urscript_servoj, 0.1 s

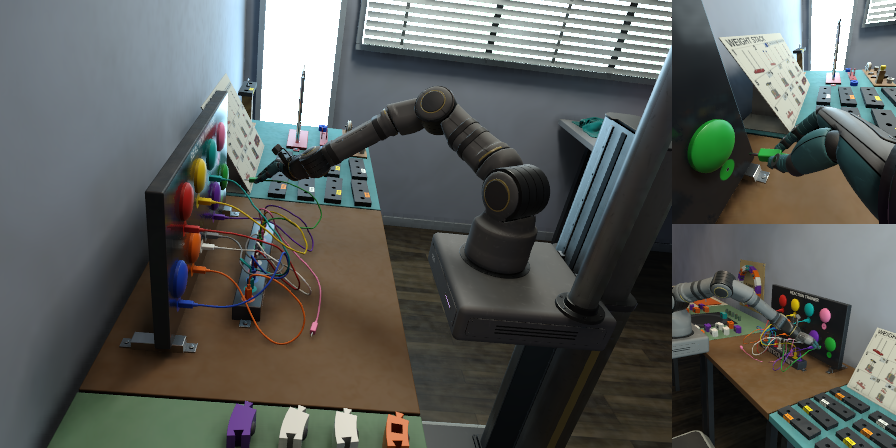R joints 61 64 43 83 43 -37 -4, 603 -361 140, 77 -4 -64, -6 -100 0, 0, tips 12 31 105, 13 50 106, 6 38 53. Torso joints 589. Base. Camera 488 941 734, -7 -88 -48, -99 2 12
servoj([1.0691, 1.1224, 0.7433, 1.4478, 0.7573, -0.6389, -0.0776])
rq_move(254)
set_thumb([0.012, 0.031, 0.105])
set_index([0.013, 0.050, 0.106])
set_middle([0.006, 0.038, 0.053])
set_torso([0.589])
set_base([0.000, 0.000, 0.0000])

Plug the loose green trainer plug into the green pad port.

servoj([0.8933, 1.3545, 0.7218, 1.1367, 0.8075, -0.7078, -0.1265])
set_thumb([0.013, 0.046, 0.100])
set_index([0.015, 0.035, 0.101])
set_base([0.000, 0.000, 0.0001])
